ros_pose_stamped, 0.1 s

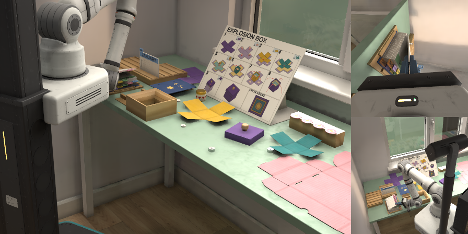R 479 126 45, 79 56 -24, 12 26 96, 3. Base. Camera -1118 -1030 713, 81 43 -40, 47 -88 3
pose: {position: {x: 0.4785, y: 0.1265, z: 0.0447}, orientation: {x: 0.310, y: 0.725, z: 0.525, w: 0.319}}
gripper: {position: 0.0028}
base: {forward: 0.0000, left: 0.0000, turn_left: 0.000}

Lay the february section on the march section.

pose: {position: {x: 0.4787, y: 0.1265, z: 0.0445}, orientation: {x: 0.309, y: 0.728, z: 0.522, w: 0.319}}
gripper: {position: 0.0198}
base: {forward: -0.0001, left: 0.0000, turn_left: 0.000}
